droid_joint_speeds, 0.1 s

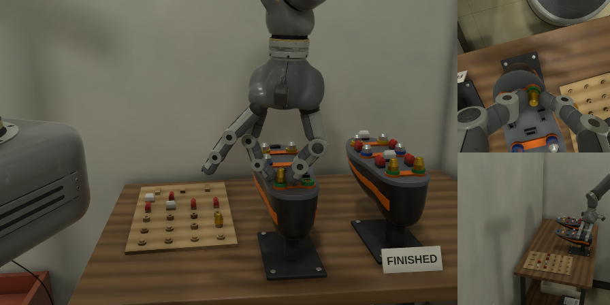R joints 44 31 25 117 -27 44 -120, 498 -163 181, -1 6 -100, -18 98 6, 13, tips 0 -20 176, 30 110 168, 0 17 178, -30 111 167. Torso joints 791. Base. Camera -159 -379 427, 86 40 -30, 41 -91 -3

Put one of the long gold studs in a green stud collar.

[-0.40, -0.10, -0.47, 0.06, 0.45, -0.19, 1.76, 1.00, 0.000, 0.000, 0.000, 0.000, 0.000, 0.000, 0.000, 0.000, 0.000, 0.000, 0.000, 0.000, 0.000, 0.000, 0.000, 0.00]
